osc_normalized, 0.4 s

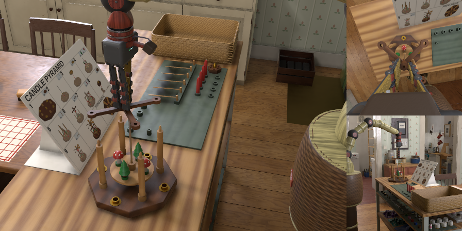R 691 160 311, -1 0 -100, -16 -99 0, 23. Base. Camera 365 1044 907, 18 -80 -57, -97 -23 2

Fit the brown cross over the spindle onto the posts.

[-0.015, 0.008, -0.045, -0.004, 0.008, 0.000, 1.00, 0.000, 0.000, 0.000]
